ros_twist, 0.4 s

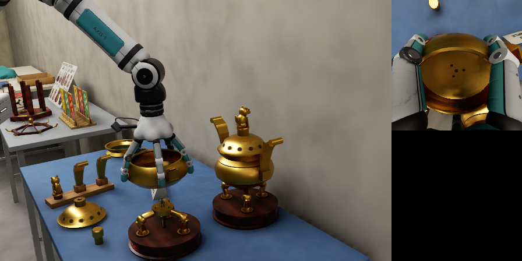R 626 -114 183, 0 1 -100, 90 43 1, 158, tips 0 -91 145, 83 -28 146, 50 69 147, -51 70 147, -84 -27 146. Base. Camera 674 -1169 587, 5 96 -28, 100 -7 -6

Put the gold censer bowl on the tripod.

twist: {linear: {x: 0.020, y: -0.122, z: -0.039}, angular: {x: -0.01, y: 0.00, z: -0.01}}
gripper: {position: 0.144}
thumb: {thumb_x: 0.000, thumb_y: 0.000, thumb_z: 0.000}
index: {index_x: 0.000, index_y: 0.000, index_z: 0.000}
middle: {middle_x: 0.000, middle_y: 0.000, middle_z: 0.000}
ring: {ring_x: 0.000, ring_y: 0.000, ring_z: 0.000}
little: {little_x: 0.002, little_y: -0.002, little_z: 0.000}
cmd_vel: {linear: {x: 0.000, y: 0.000}, angular: {z: 0.000}}
